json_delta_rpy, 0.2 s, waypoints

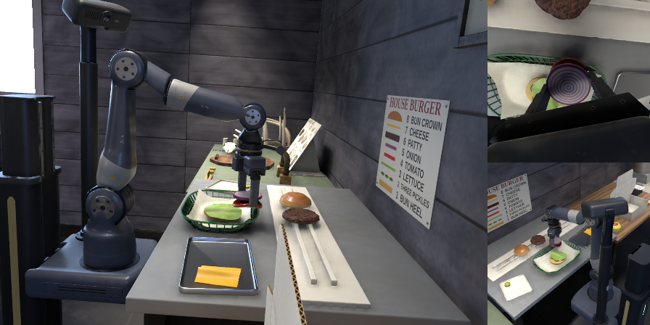R 438 5 82, 0 -1 -100, 40 -92 1, 75. Base. Camera 444 -1068 391, -2 98 -19, 100 3 6

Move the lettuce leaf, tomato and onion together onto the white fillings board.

{"arm": {"position": {"x": 43.7, "y": -31.5, "z": 1.1}, "rotation": {"roll": -0.1, "pitch": 0.1, "yaw": -5.7}, "grip": 0.65}}
